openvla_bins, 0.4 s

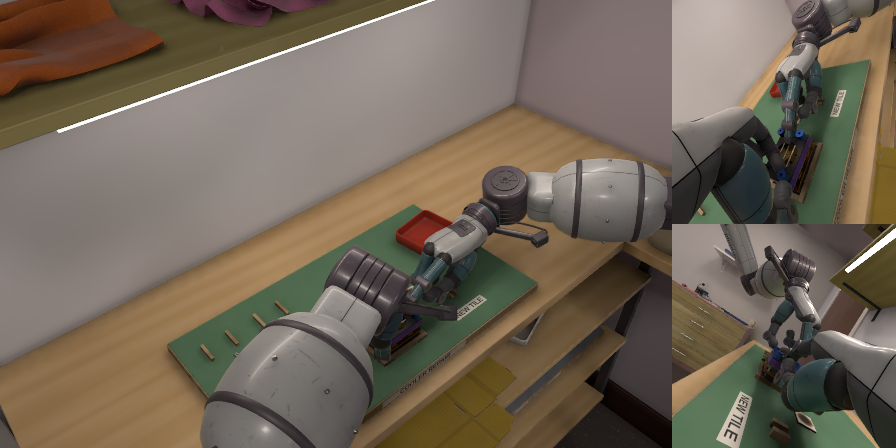R 150 137 1054, -43 88 20, -64 -14 -76, 0, tips 45 96 117, 40 136 150, 8 50 80. L 72 176 948, 3 77 63, -7 63 -77, 5, tips 25 -40 133, 27 -76 136, 8 -54 93. Base. Camera 799, -3 -78 -63

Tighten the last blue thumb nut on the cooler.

128 128 128 128 128 128 0 128 128 128 128 128 128 128 128 128 128 128 128 128 128 128 0 128 124 128 128 129 128 128 128 128 128 128 128
